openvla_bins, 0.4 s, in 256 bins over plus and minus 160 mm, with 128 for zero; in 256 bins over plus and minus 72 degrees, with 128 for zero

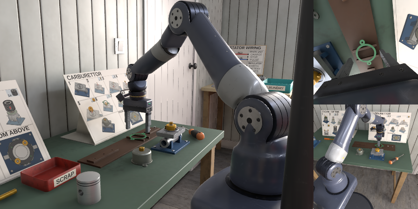R -77 94 1145, -1 98 21, -87 -11 48, 84. Base. Camera 382, 0 -98 -21

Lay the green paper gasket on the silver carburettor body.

128 129 129 128 128 128 194 128 128 128
